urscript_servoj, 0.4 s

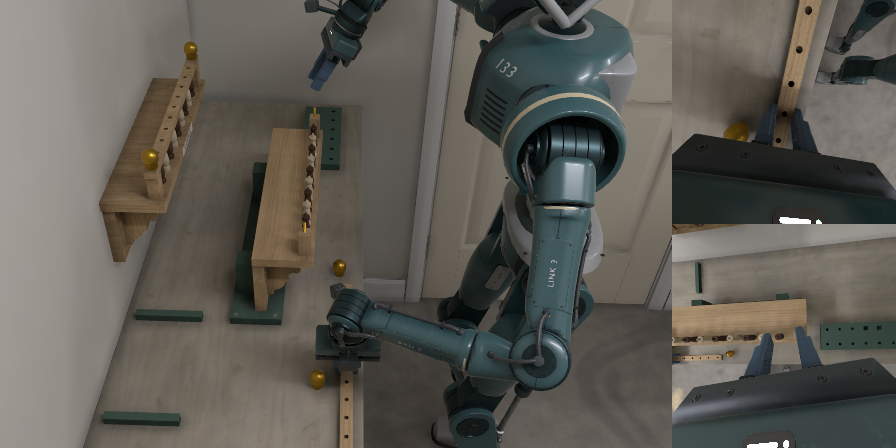R joints 81 65 -72 129 70 -83 53, 448 -228 314, 48 8 -87, 17 -98 0, 32. L joints 4 46 -20 102 58 -82 -68, 365 289 14, 0 -26 -97, -100 -1 0, 21. Torso joints 484. Base. Camera 376 1170 1094, 1 -77 -64, -100 -3 2
servoj([1.4097, 1.1272, -1.2507, 2.2438, 1.2168, -1.4424, 0.9245]) # right
rq_move(181) # right
servoj([0.0645, 0.8022, -0.3536, 1.7870, 1.0118, -1.4315, -1.1793]) # left
rq_move(206) # left
set_torso([0.484])
set_base([0.000, 0.000, 0.0000])

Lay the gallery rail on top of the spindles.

servoj([1.4180, 1.2225, -1.2116, 2.2863, 1.2323, -1.3997, 0.8842]) # right
servoj([0.0781, 0.8348, -0.3295, 1.8605, 1.0471, -1.4883, -1.1308]) # left
rq_move(255) # left
set_base([0.000, 0.000, 0.0001])
